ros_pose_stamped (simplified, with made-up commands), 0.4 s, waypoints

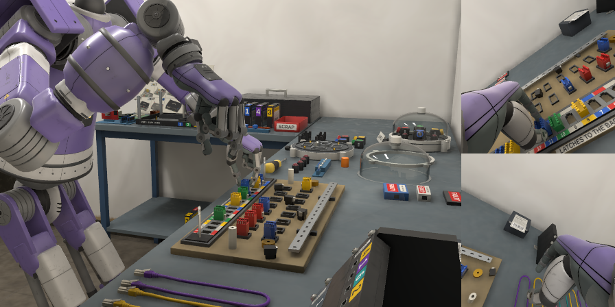R 513 -321 219, 0 0 -100, 96 -26 0, 19, tips 14 23 124, 15 70 126, 7 44 74, -10 40 66. L 435 64 59, 5 0 -100, -100 -4 -5, 6, tips 15 -32 124, 17 -61 125, 7 -45 62, -11 -43 56. Base. Camera 797 -1075 384, -32 92 -21, 94 33 0
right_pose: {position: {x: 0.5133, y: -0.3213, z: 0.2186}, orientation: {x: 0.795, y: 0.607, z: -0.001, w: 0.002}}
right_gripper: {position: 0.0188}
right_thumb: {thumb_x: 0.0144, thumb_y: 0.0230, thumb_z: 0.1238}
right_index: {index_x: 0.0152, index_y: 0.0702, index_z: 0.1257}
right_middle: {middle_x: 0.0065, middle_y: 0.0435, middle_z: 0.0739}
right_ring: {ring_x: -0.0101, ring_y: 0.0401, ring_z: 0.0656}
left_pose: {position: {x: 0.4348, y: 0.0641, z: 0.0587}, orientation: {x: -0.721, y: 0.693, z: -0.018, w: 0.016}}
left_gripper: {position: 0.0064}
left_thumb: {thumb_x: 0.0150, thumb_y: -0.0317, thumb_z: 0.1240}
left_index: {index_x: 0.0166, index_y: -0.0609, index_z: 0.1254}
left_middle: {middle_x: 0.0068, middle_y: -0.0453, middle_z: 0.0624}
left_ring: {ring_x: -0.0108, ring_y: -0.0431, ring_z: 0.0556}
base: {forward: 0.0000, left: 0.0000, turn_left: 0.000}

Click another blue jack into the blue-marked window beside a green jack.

right_pose: {position: {x: 0.5133, y: -0.3214, z: 0.2184}, orientation: {x: 0.795, y: 0.607, z: -0.001, w: 0.002}}
right_gripper: {position: 0.0190}
right_thumb: {thumb_x: 0.0146, thumb_y: 0.0229, thumb_z: 0.1238}
right_index: {index_x: 0.0151, index_y: 0.0700, index_z: 0.1249}
right_middle: {middle_x: 0.0063, middle_y: 0.0434, middle_z: 0.0738}
right_ring: {ring_x: -0.0101, ring_y: 0.0401, ring_z: 0.0657}
left_pose: {position: {x: 0.4356, y: 0.0647, z: 0.0489}, orientation: {x: -0.729, y: 0.685, z: -0.013, w: 0.016}}
left_gripper: {position: 0.0000}
left_thumb: {thumb_x: 0.0203, thumb_y: -0.0656, thumb_z: 0.1089}
left_index: {index_x: 0.0214, index_y: -0.0294, index_z: 0.1085}
left_middle: {middle_x: 0.0067, middle_y: -0.0453, middle_z: 0.0623}
left_ring: {ring_x: -0.0108, ring_y: -0.0431, ring_z: 0.0555}
base: {forward: 0.0001, left: 0.0000, turn_left: 0.000}
